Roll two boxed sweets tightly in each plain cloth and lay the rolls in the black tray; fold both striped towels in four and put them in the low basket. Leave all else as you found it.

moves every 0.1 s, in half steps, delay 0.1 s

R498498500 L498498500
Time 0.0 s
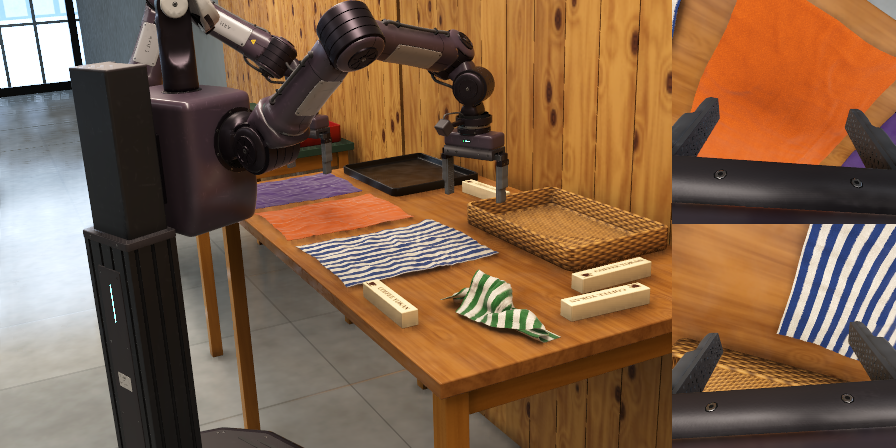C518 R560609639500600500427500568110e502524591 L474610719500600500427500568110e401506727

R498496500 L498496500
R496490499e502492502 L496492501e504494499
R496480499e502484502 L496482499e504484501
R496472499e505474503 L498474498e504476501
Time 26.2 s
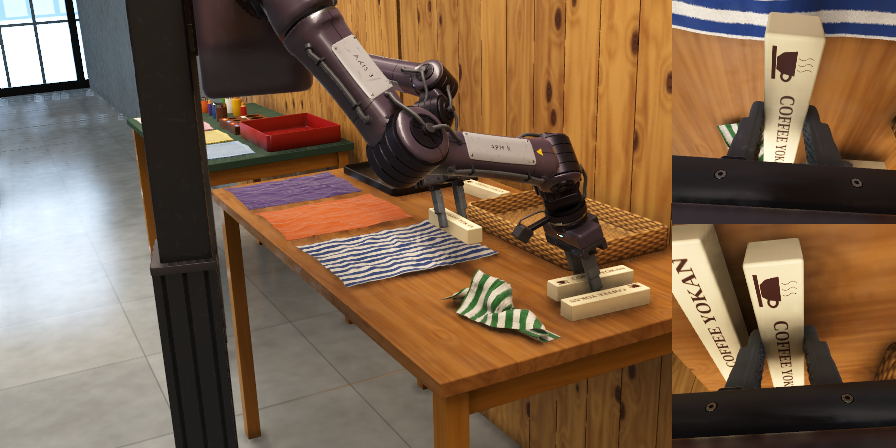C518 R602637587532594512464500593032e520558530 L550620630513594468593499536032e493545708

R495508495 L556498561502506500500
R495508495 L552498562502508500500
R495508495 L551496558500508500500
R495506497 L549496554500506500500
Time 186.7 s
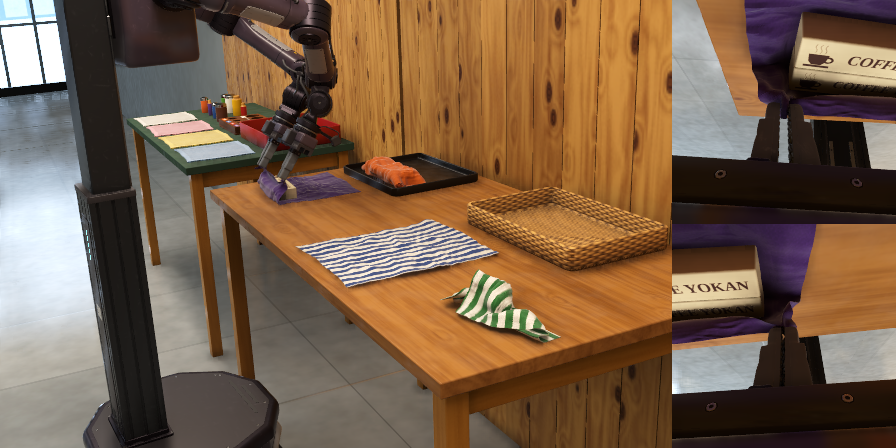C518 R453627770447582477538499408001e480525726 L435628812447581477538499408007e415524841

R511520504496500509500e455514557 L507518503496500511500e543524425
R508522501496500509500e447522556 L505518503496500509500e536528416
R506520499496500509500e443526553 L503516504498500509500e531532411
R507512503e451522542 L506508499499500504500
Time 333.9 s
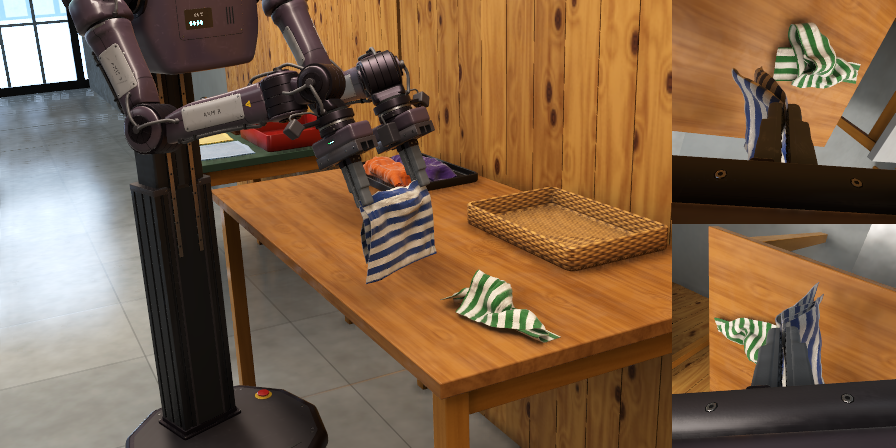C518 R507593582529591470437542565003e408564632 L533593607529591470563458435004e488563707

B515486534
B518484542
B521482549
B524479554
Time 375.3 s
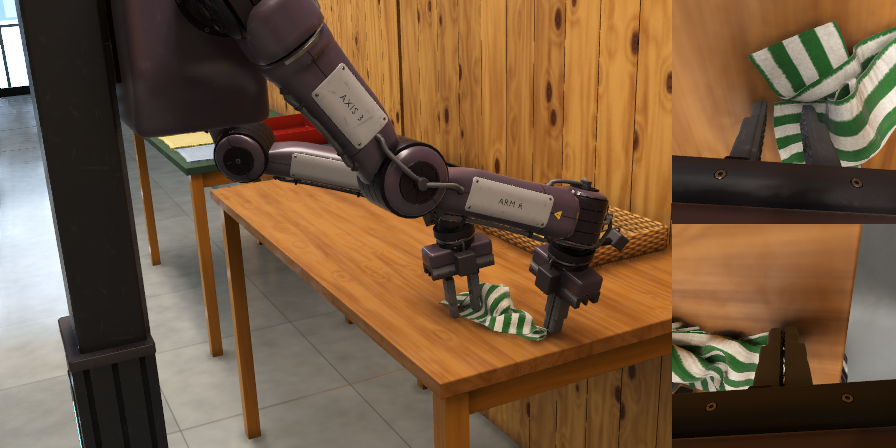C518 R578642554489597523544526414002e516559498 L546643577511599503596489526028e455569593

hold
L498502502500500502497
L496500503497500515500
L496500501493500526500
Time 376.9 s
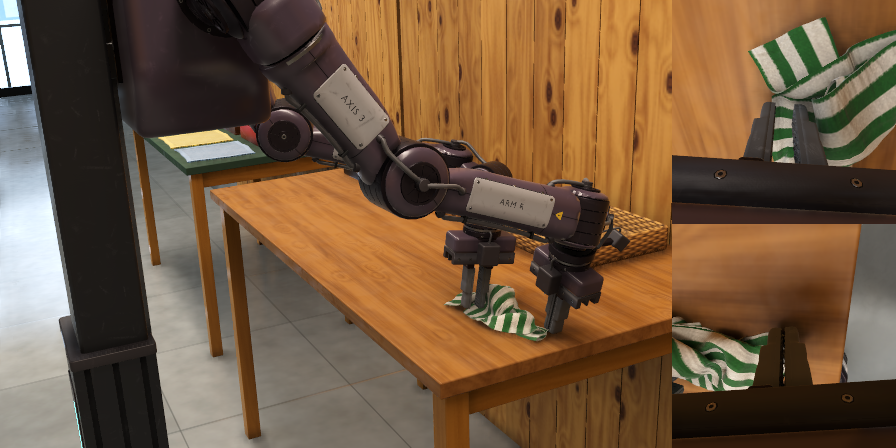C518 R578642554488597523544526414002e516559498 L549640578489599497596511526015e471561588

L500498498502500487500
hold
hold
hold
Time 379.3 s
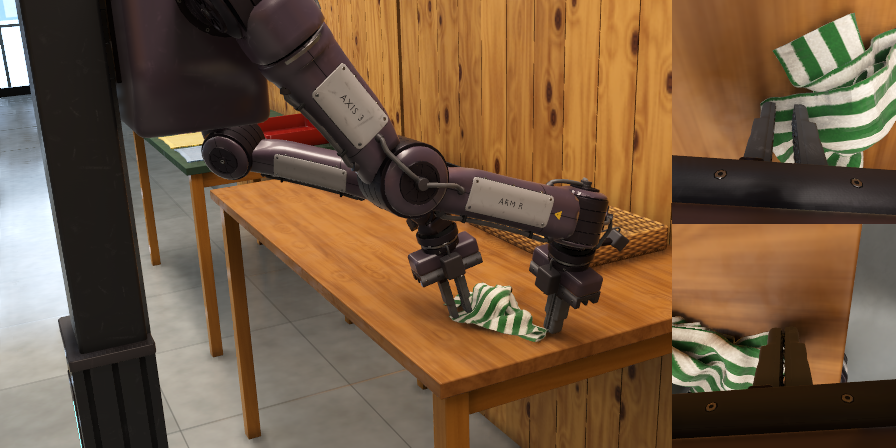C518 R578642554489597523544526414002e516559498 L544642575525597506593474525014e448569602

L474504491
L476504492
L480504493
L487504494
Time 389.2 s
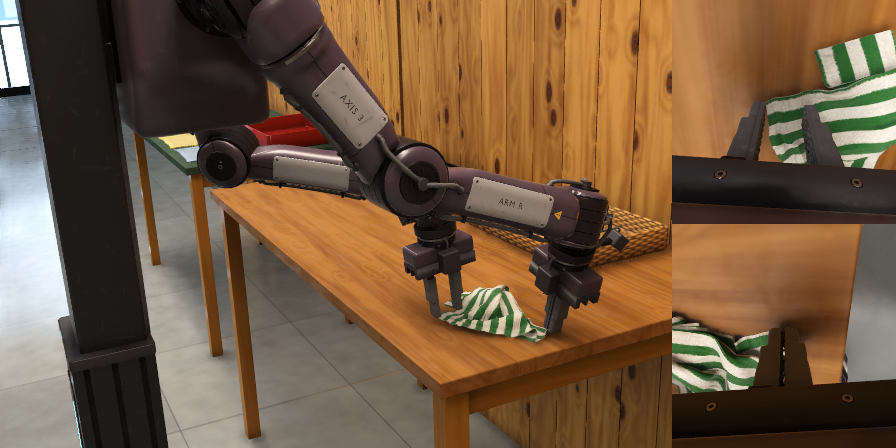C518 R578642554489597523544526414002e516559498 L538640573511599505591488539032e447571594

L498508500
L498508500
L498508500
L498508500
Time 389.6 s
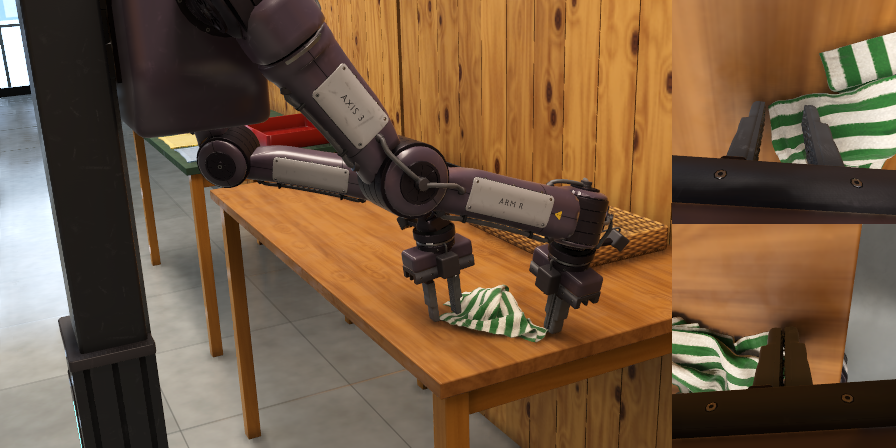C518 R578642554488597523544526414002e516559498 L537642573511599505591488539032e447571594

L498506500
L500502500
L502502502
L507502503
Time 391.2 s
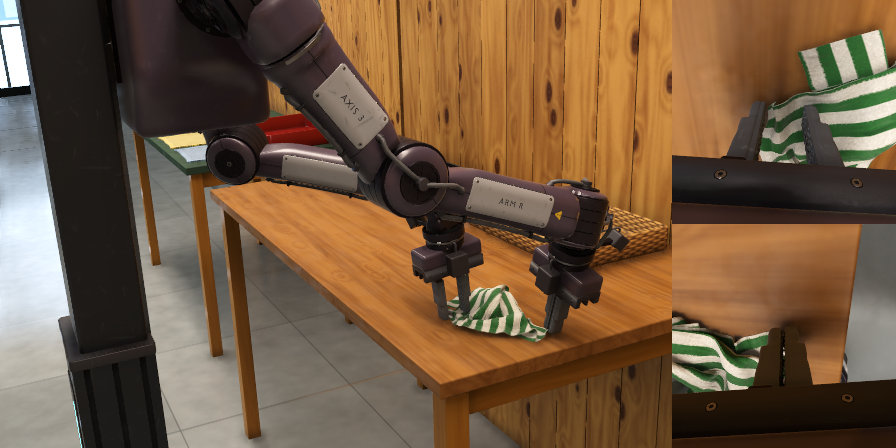C518 R578642554488597523544526414002e516559498 L541642574511599505591488539032e451570594

L502494502
L502494502
L502496502
hold
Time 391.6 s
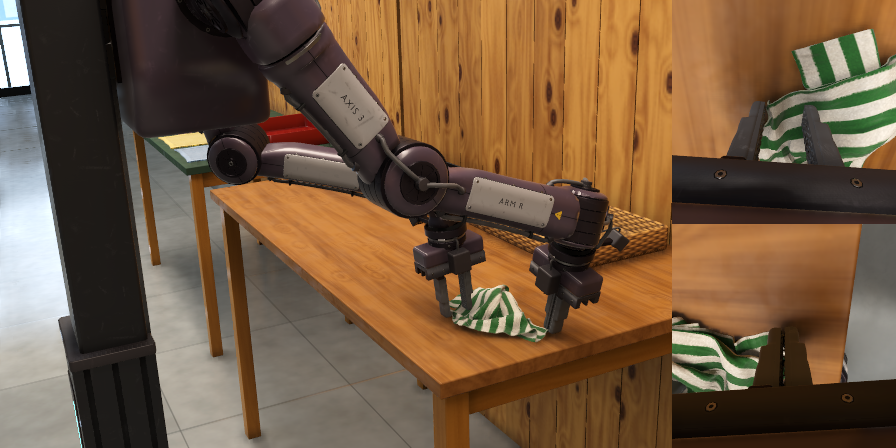C518 R578642554488597523544526414002e516559498 L542641575511599505592488539032e452570594

hold
L498498500
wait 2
L498498500502500498494
L496498499501500496500
L494498499503500493500
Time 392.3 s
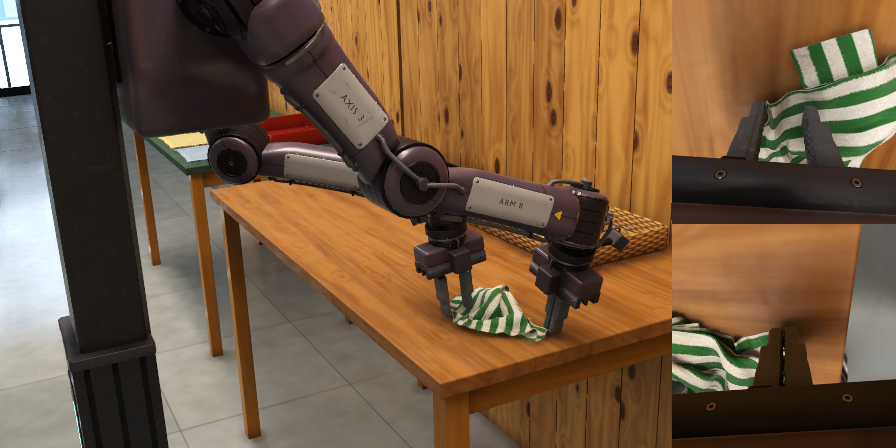C518 R578642554488597523544526414002e516559498 L543641575511599505591488539032e452570594

L494498499502500491500
L494500499502500491494
L491500498502500491500
L491502498503500495494
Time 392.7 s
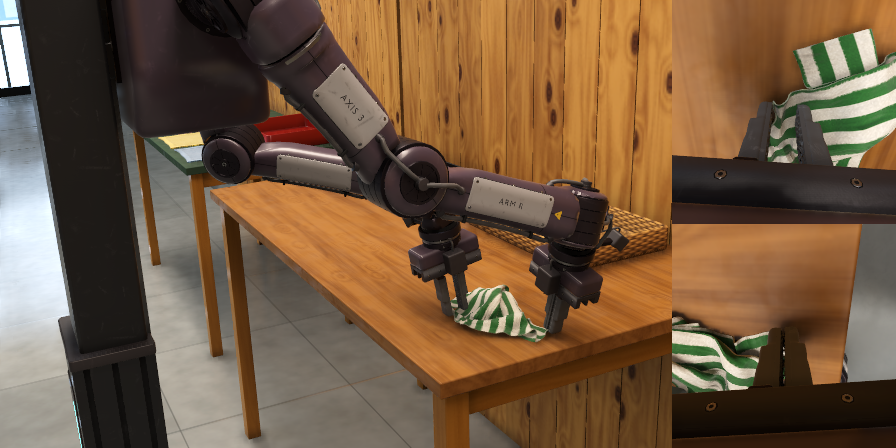C518 R578642554488597523544526414002e516559498 L542641575517598507591482538020e449570598

L493502497
L493502497498500502495
L493502497495500507500
L494502499496500511497
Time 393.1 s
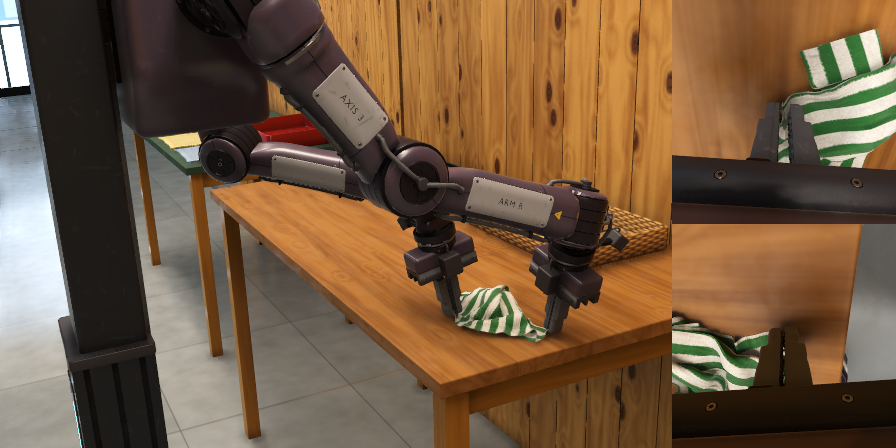C518 R578642554488597523544526414002e516559498 L540641574518598508590480538007e448570599

L494500499496500511500
L493500497497500507500
L493500497
L496500499500500500497
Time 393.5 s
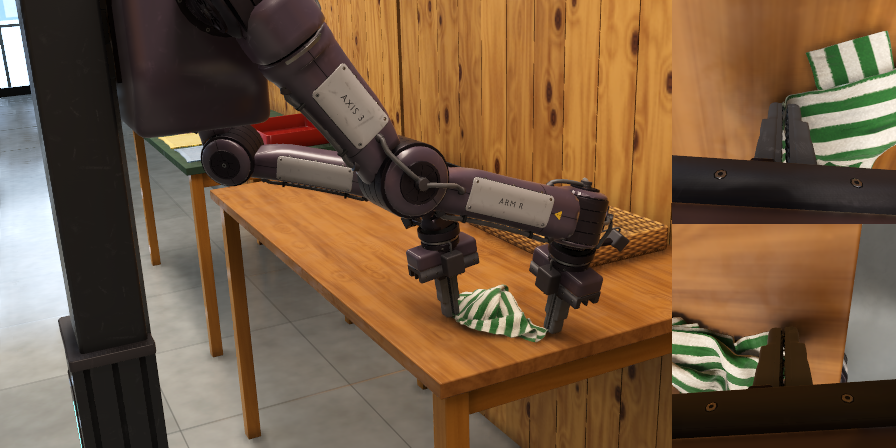C518 R578642554488597523544526414002e516559498 L539642574511599505591488539003e449570595

hold
hold
L498500500500500500504
hold
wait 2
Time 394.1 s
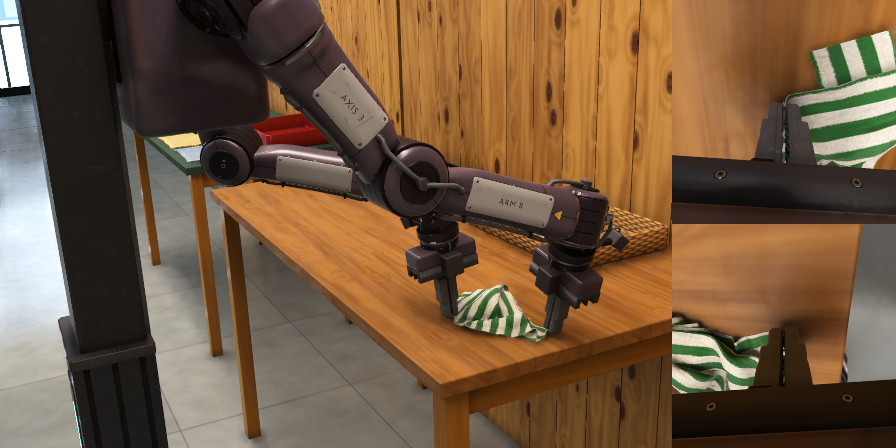C518 R578642554488597523544526414002e516559498 L539642573511599505591488539003e449570595

hold
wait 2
R496492499496506501500 L496492503
R495482497494512499500 L495482505502500498500
R497474494491516498500 L495476505503500493500
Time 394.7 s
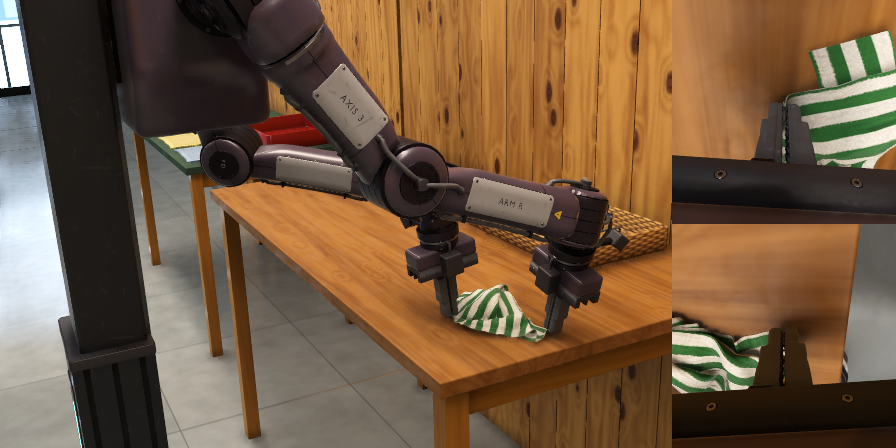C518 R578641554488597522542525413002e516560498 L539641574511599505591488539003e448571595

R497470492489518498500 L493472505503500493500
R495468495490518500500 L493472505503500493500
R495470495492516499500 L495472505503500493500
R497474496491516498500 L495476505503500495500
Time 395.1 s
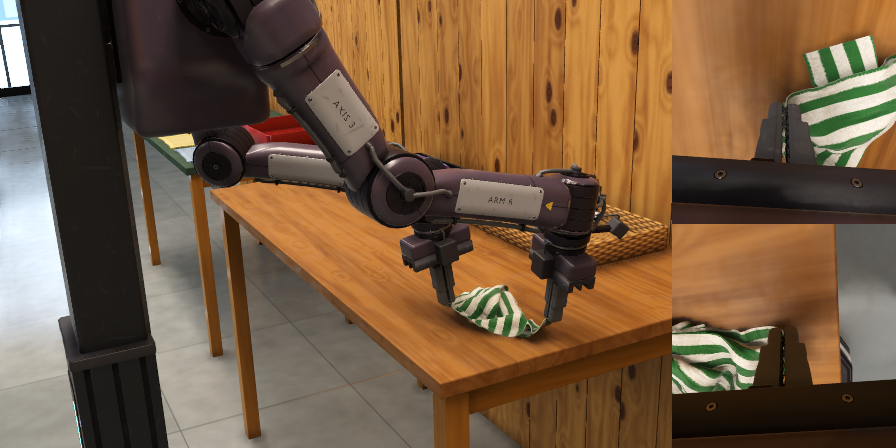C518 R578636553492598518533519407002e511562498 L538636575515599506591483539003e445571596

R497478496494514499500 L495480505501500496500
R497486496496508501500 L496488503
hold
hold
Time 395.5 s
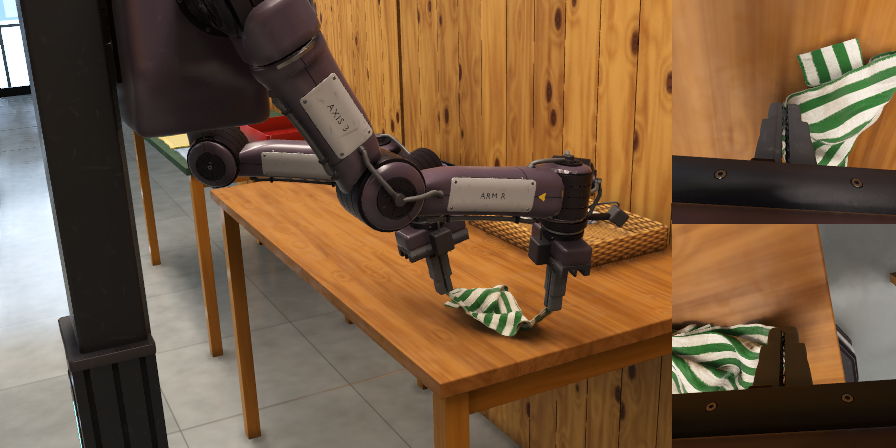C518 R577631552494599513522514403002e509563499 L537632576519598508590480538003e442571598

hold
hold
R496484501499508496500 L501484506502500498500
R496472501499516494500 L503470514503500495500
R496464503499522494500 L502464520503500493500
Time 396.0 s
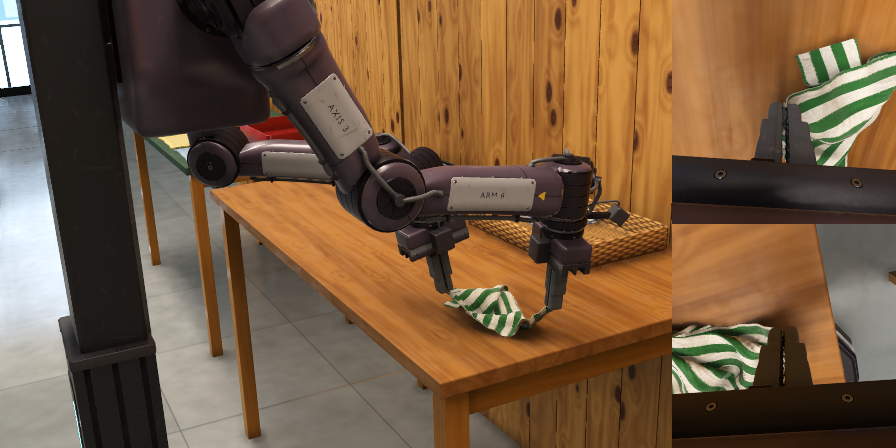C518 R578631552495599513521514403002e508564499 L538631576519598508590480538003e442571598

R496460503499524494500 L502462520503500493500
R498456502499526492500 L502458522503500493500
R498456502499528492500 L504456524503500493500
R497454505499530492500 L504454524503500493500
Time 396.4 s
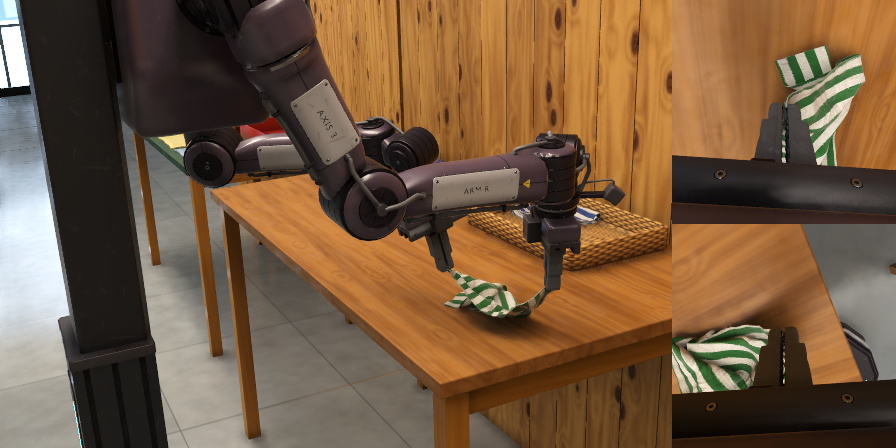C518 R577621553503599512502512401002e503566499 L539622581524596510589474538003e440571599

R496452503499530492500 L506452523503500493500
R498450502501530492500 L507450525502500491500
R498450502500530490500 L505450528504500491500
R499450504500528490500 L505452528504500491500
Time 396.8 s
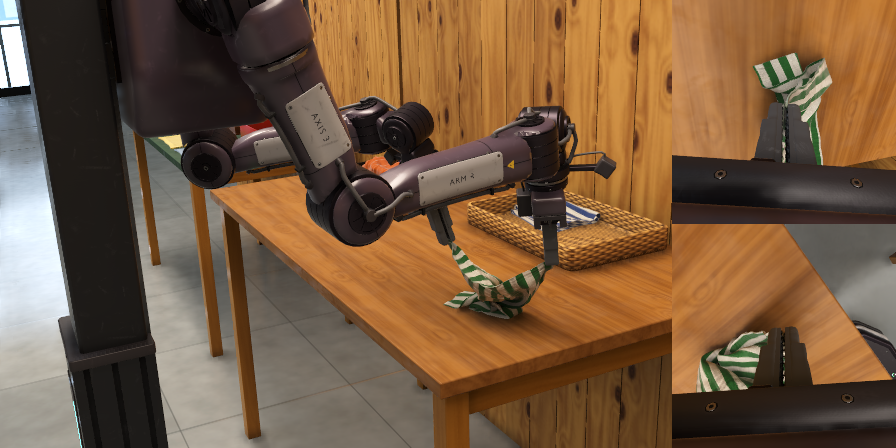C518 R577612553510599510483512402002e499568499 L540613586529595512588469537003e439572598

R498452502501528492500 L507452525504500491500
R499452504504526491500 L509450525504500491500
R497450507506526491500 L511450528504500491500
R497448507510526490500 L513448528504500489500
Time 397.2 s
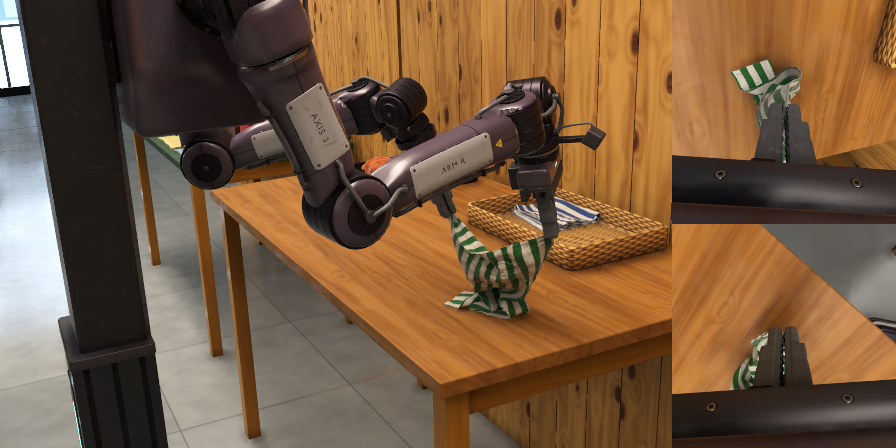C518 R577600554521597508461516409002e498568497 L542601592536592515585461536003e439572597

R499448506512526488500 L514446530504500489500
R499448508514526487500 L512446532506500489500
R498446511516526487500 L514448532506498487500
R498446511518524487500 L514446532506498487500
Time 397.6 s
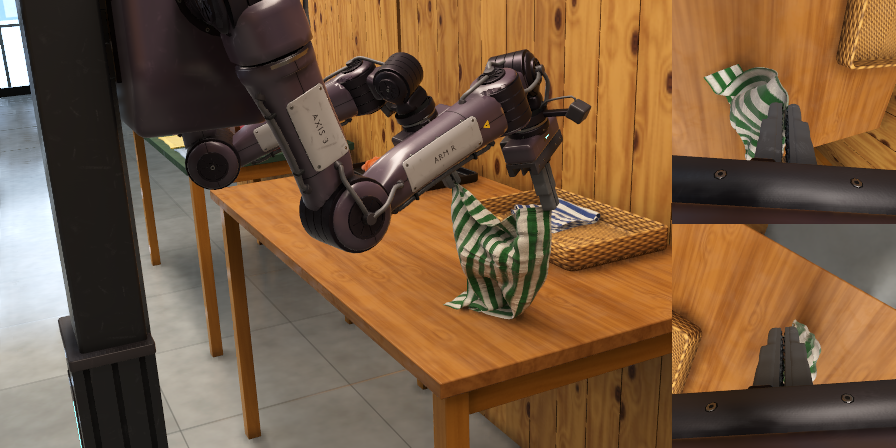C518 R577591556530595511448526419002e498569495 L545591598542589517582455535003e440572597

R498446511520524486500 L514446532506500487500
R498448511520522488500 L514446530506500489500
R499450508518520489500 L513448528506500489500
R499450508516518487500 L513448524504500489500
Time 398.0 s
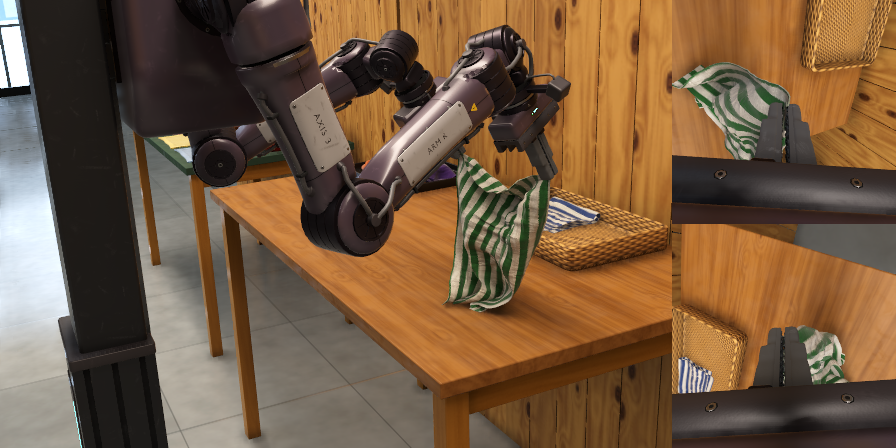C518 R577579559542589517437542435002e499569491 L548579606550584521577446533003e443571598

R499450506514516487500 L510452521504500489500
R499452506514512489500 L509452517504500489500
R499452506514510489500e521492484 L507452517504500489500
R498452509514510489500 L507452515504500489500
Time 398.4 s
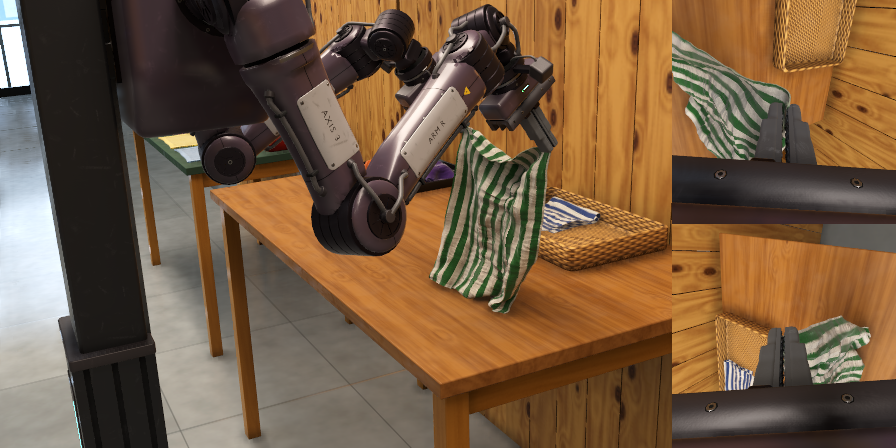C518 R577568560552583522434555449002e502568487 L551569611556579524573439531003e446570598

R499454506512510490500 L504454513504500489500
R499454504512510490500 L504454513504500491500
R499456504512508490500 L506454511504500491500
R499458504513506492500 L506458511504500491500
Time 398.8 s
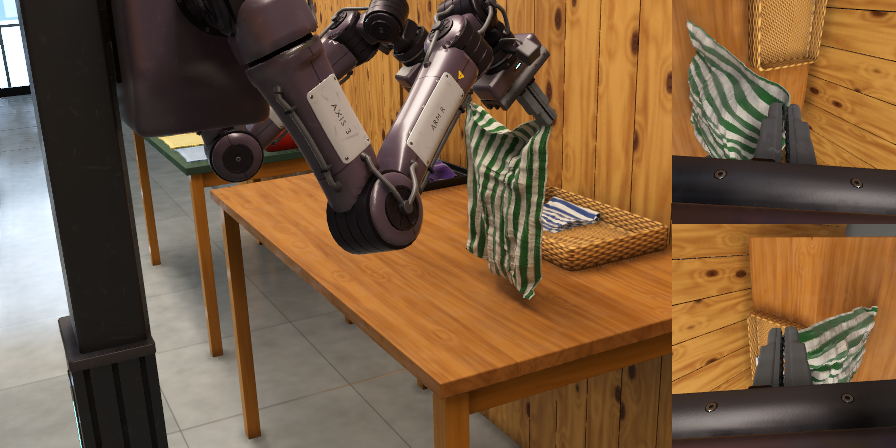C518 R577557562561575526435566462002e507566483 L553557615563573527567432529003e450570598

R499460504511506492500 L504460509504500491500
R499464504509506492500 L502464510502500491500
R499470504509506492500 L501470508503500493500
R498482502 L501482504
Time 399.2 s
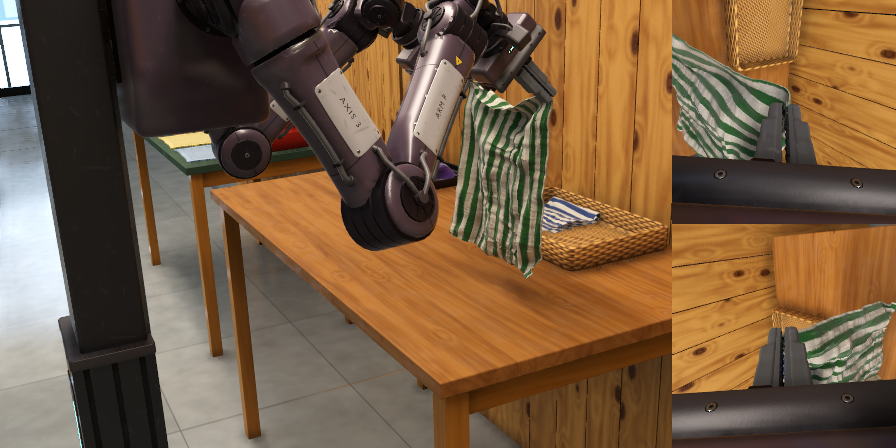C518 R578548564567569529438573471002e512564481 L555549618567568529563427527003e453569598

hold
L498498498
hold
hold
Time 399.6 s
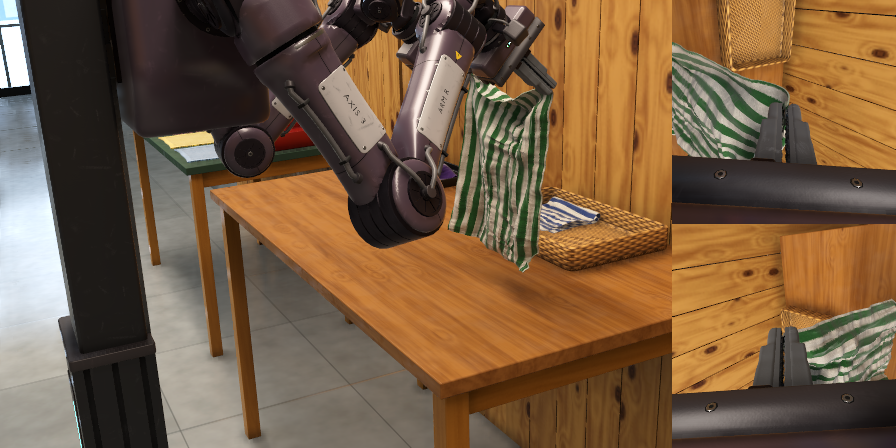C518 R578546564568567529439574473002e513563481 L555547618568567529562426526003e454568598

hold
hold
hold
hold
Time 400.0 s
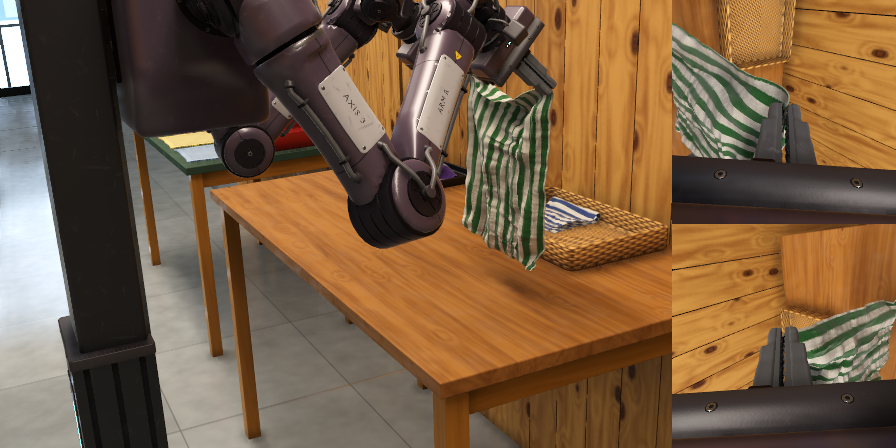C518 R578546564568567529439574473002e513563481 L555546618568567529562426526003e454568598

hold
hold
R498498498
hold
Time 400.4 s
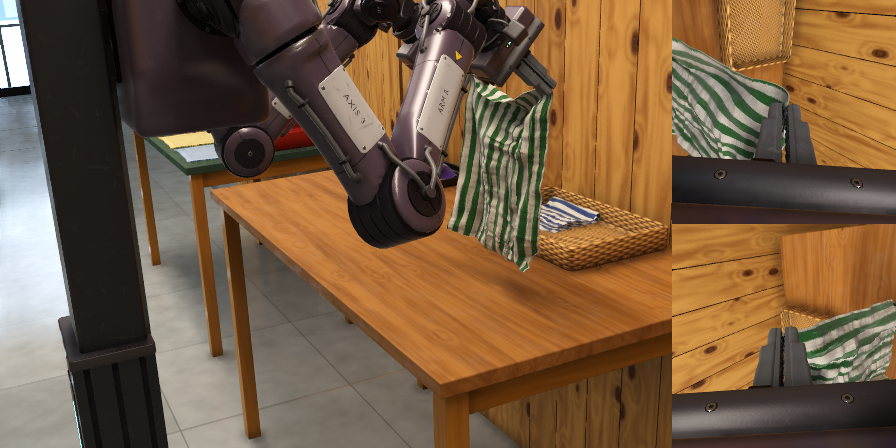C518 R578546564568567529439574473002e513563481 L555546618568567529562426526003e454568598

hold
hold
hold
hold
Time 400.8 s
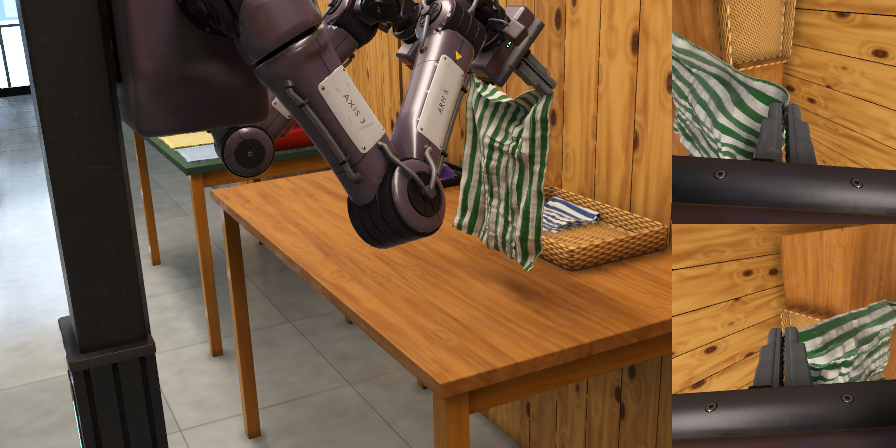C518 R578546564568567529439574473002e513563481 L555547618568567529562426526003e454568598

hold
hold
hold
hold
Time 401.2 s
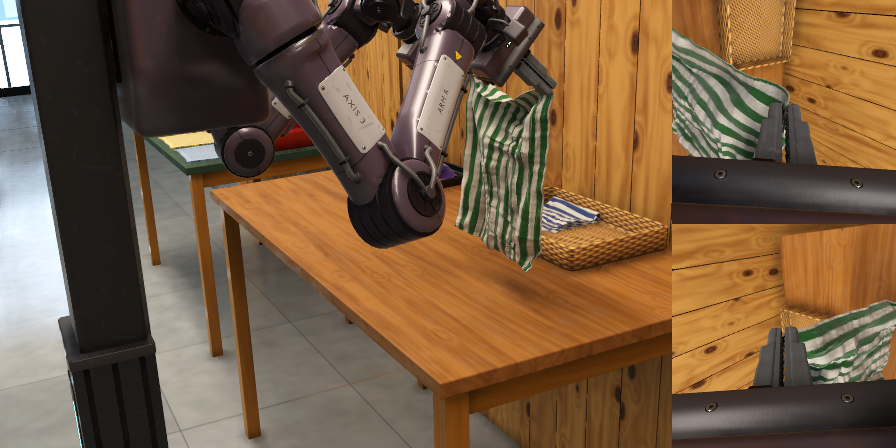C518 R578546564568567529439574473002e513563481 L555547618568567529562426526003e454568598

hold
hold
hold
B497502500
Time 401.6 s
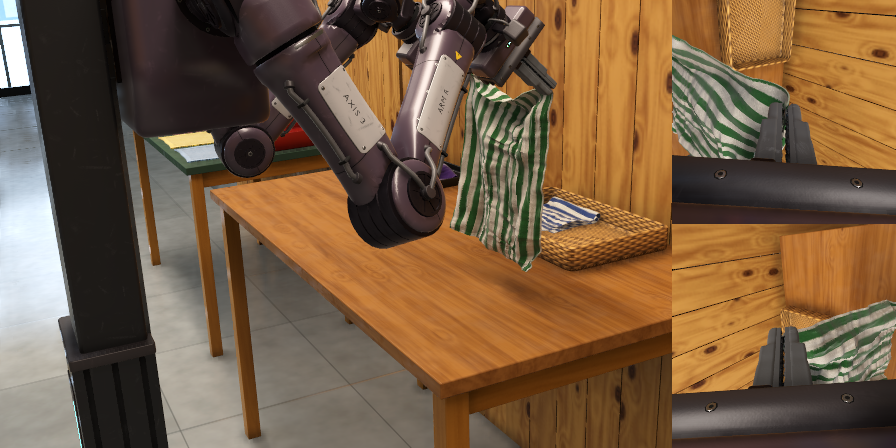C518 R578546564568567529439574473002e513563481 L555547618568567529562426526003e454568598

B488507500
B475514500
B463521500
B455526500
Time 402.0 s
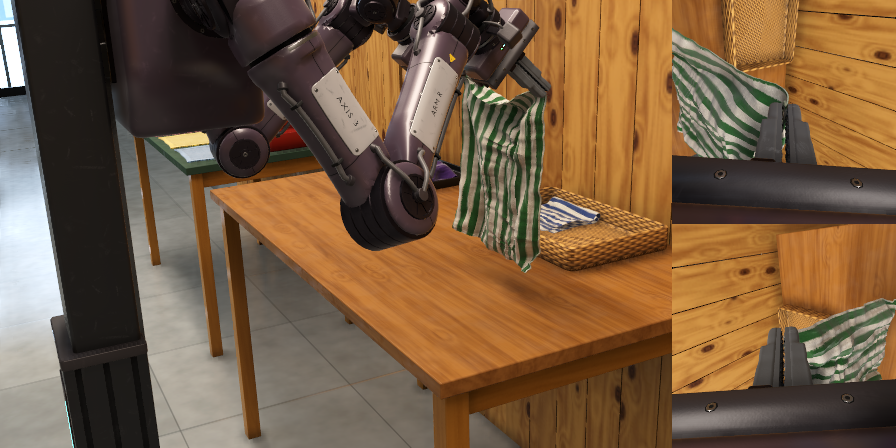C518 R574547564568567529438574473002e507563481 L551547618568567529562426526003e447568599

B453528500
B457525500
B465520500
B478513500
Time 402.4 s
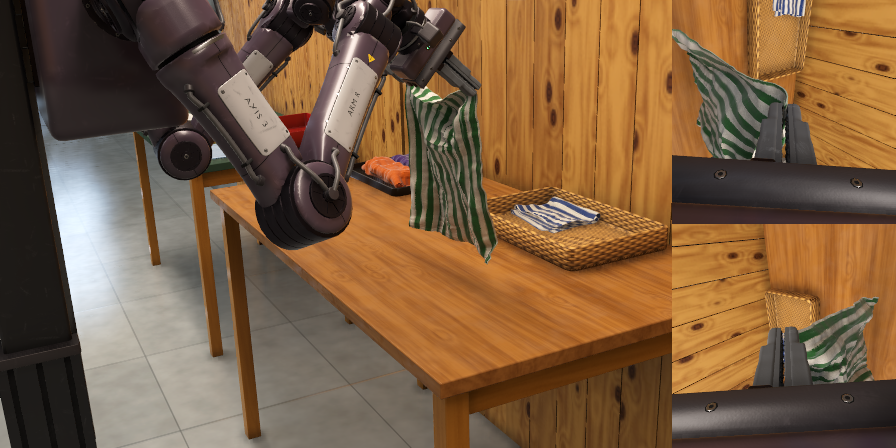C518 R547545567569566529439575473002e484563484 L524546621569567529561425526003e425568601

B492505500
hold
hold
hold
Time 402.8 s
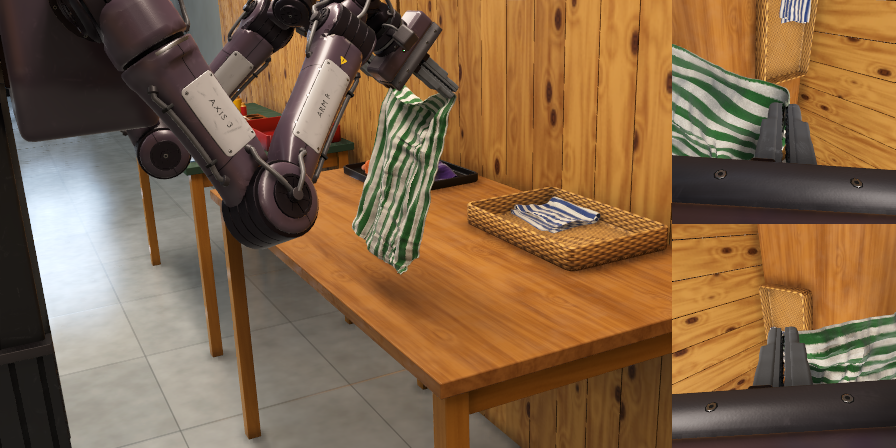C518 R541546568568567529439574473002e477563485 L518546622568567529561426526003e418568603

hold
hold
hold
hold
